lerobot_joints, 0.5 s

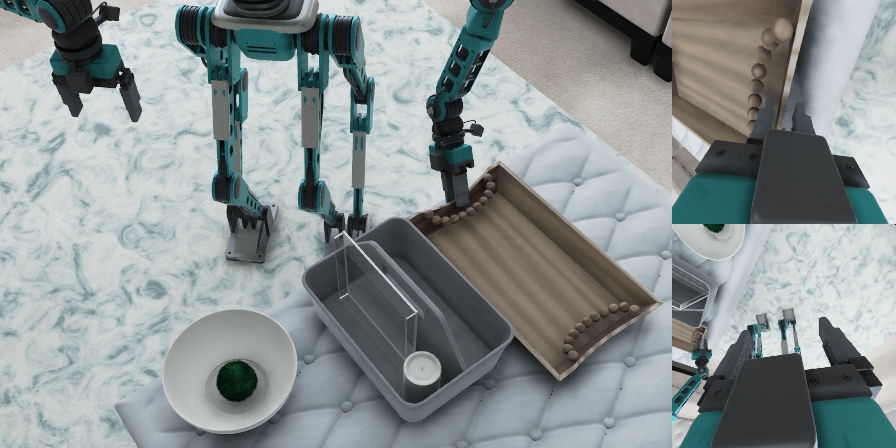R joints 83 40 -78 104 -94 98 -117, 444 -155 499, 0 0 -100, 0 -100 0, 94. L joints -2 53 -80 71 -47 -38 77, 190 434 36, 52 22 -83, -60 -60 -53, 29. Torso joints 174. Camera 1312 432 1430, -58 -14 -80, -17 98 -5
{"right_j1.pos": 82.6, "right_j2.pos": 39.9, "right_j3.pos": -77.9, "right_j4.pos": 103.8, "right_j5.pos": -93.8, "right_j6.pos": 98.5, "right_j7.pos": -116.9, "right_grip.pos": 100, "left_j1.pos": -2.4, "left_j2.pos": 52.9, "left_j3.pos": -79.6, "left_j4.pos": 70.6, "left_j5.pos": -46.6, "left_j6.pos": -38.1, "left_j7.pos": 76.8, "left_grip.pos": 31, "t1.pos": 174.5}

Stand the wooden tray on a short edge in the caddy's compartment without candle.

{"right_j1.pos": 82.6, "right_j2.pos": 39.9, "right_j3.pos": -77.9, "right_j4.pos": 103.8, "right_j5.pos": -93.8, "right_j6.pos": 98.5, "right_j7.pos": -116.9, "right_grip.pos": 100, "left_j1.pos": -2.1, "left_j2.pos": 52.1, "left_j3.pos": -79.4, "left_j4.pos": 69.0, "left_j5.pos": -47.1, "left_j6.pos": -37.2, "left_j7.pos": 77.3, "left_grip.pos": 0, "t1.pos": 174.5}
